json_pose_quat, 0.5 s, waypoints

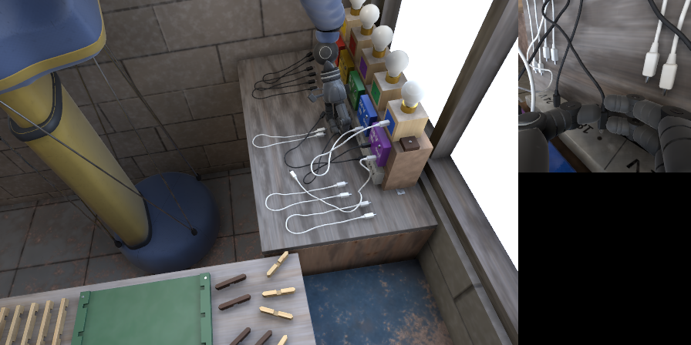R 749 -405 816, -4 -61 -79, 15 78 -61, 4, tips 0 -16 158, 15 8 159, -15 13 160. Camera 296 -1047 1683, 14 57 -81, 93 -36 -10
{"arm": {"position": [0.749, -0.405, 0.816], "rotation": [0.004, 0.077, 0.943, -0.322], "gripper": 0.004, "thumb": [0.000, -0.016, 0.158], "index": [0.015, 0.008, 0.159], "middle": [-0.015, 0.013, 0.160]}}

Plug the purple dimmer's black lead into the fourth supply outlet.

{"arm": {"position": [0.753, -0.407, 0.816], "rotation": [0.003, 0.073, 0.944, -0.322], "gripper": 0.000, "thumb": [0.000, 0.001, 0.148], "index": [0.015, -0.006, 0.151], "middle": [-0.015, -0.002, 0.152]}}
